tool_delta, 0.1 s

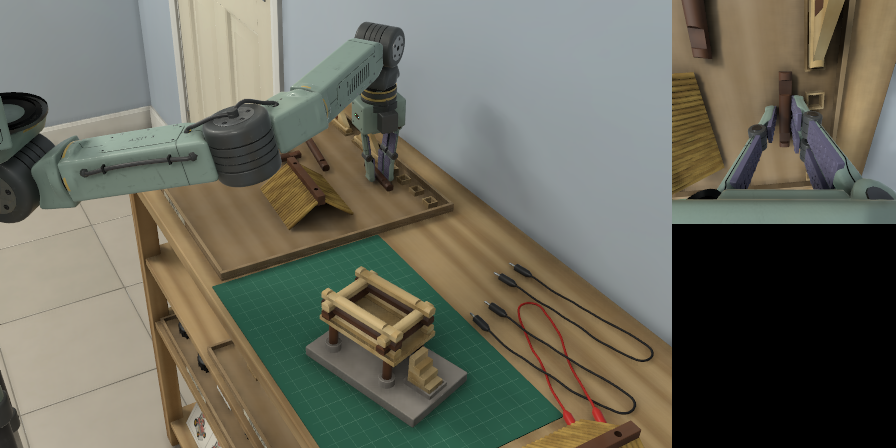R 87 755 1292, 3 100 1, 92 -4 40, 18. Base. Camera 779, 1 56 83, 100 -1 0

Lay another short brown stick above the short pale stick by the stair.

R501501500504500499500 B500500500
